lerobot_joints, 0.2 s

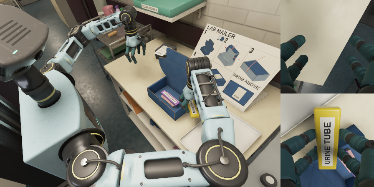R joints 86 40 -83 95 87 -95 -93, 501 -162 116, 0 0 -100, -84 54 -1, 29, tips 19 -22 131, 19 23 131, -19 22 131, -19 -22 131. L joints 98 51 -81 98 -82 105 -111, 479 228 213, -1 0 -100, -94 -35 1, 66, tips 19 41 131, 19 -41 131, -19 -41 131, -19 41 131. Torso joints 634. Base. Camera 162 -411 673, 27 63 -73, 81 -56 -17
{"right_j1.pos": 86.3, "right_j2.pos": 40.1, "right_j3.pos": -82.5, "right_j4.pos": 94.9, "right_j5.pos": 87.2, "right_j6.pos": -95.3, "right_j7.pos": -92.8, "right_grip.pos": 26, "right_thumb_x.pos": 18.6, "right_thumb_y.pos": -22.0, "right_thumb_z.pos": 130.7, "right_index_x.pos": 18.6, "right_index_y.pos": 22.7, "right_index_z.pos": 131.0, "right_middle_x.pos": -18.6, "right_middle_y.pos": 22.5, "right_middle_z.pos": 130.9, "right_ring_x.pos": -18.6, "right_ring_y.pos": -22.4, "right_ring_z.pos": 130.7, "left_j1.pos": 98.2, "left_j2.pos": 50.6, "left_j3.pos": -80.9, "left_j4.pos": 98.1, "left_j5.pos": -82.2, "left_j6.pos": 104.6, "left_j7.pos": -110.9, "left_grip.pos": 59, "left_thumb_x.pos": 18.6, "left_thumb_y.pos": 40.6, "left_thumb_z.pos": 131.2, "left_index_x.pos": 18.6, "left_index_y.pos": -41.2, "left_index_z.pos": 131.0, "left_middle_x.pos": -18.6, "left_middle_y.pos": -41.2, "left_middle_z.pos": 131.0, "left_ring_x.pos": -18.6, "left_ring_y.pos": 40.7, "left_ring_z.pos": 131.3, "t1.pos": 634.3, "forward.pos": 0.0, "left.pos": 0.0, "turn_left.pos": 0.0}

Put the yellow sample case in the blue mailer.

{"right_j1.pos": 87.6, "right_j2.pos": 28.8, "right_j3.pos": -83.8, "right_j4.pos": 89.6, "right_j5.pos": 87.6, "right_j6.pos": -94.8, "right_j7.pos": -101.1, "right_grip.pos": 12, "right_thumb_x.pos": 18.6, "right_thumb_y.pos": -10.4, "right_thumb_z.pos": 127.0, "right_index_x.pos": 18.6, "right_index_y.pos": 5.1, "right_index_z.pos": 124.6, "right_middle_x.pos": -18.6, "right_middle_y.pos": 6.4, "right_middle_z.pos": 125.9, "right_ring_x.pos": -18.6, "right_ring_y.pos": -7.2, "right_ring_z.pos": 125.4, "left_j1.pos": 98.4, "left_j2.pos": 50.6, "left_j3.pos": -80.8, "left_j4.pos": 98.0, "left_j5.pos": -82.1, "left_j6.pos": 104.8, "left_j7.pos": -110.9, "left_grip.pos": 59, "left_thumb_x.pos": 18.6, "left_thumb_y.pos": 40.6, "left_thumb_z.pos": 131.2, "left_index_x.pos": 18.6, "left_index_y.pos": -40.6, "left_index_z.pos": 131.3, "left_middle_x.pos": -18.6, "left_middle_y.pos": -40.6, "left_middle_z.pos": 131.3, "left_ring_x.pos": -18.6, "left_ring_y.pos": 40.6, "left_ring_z.pos": 131.3, "t1.pos": 632.8, "forward.pos": 0.0, "left.pos": 0.1, "turn_left.pos": 0.0}
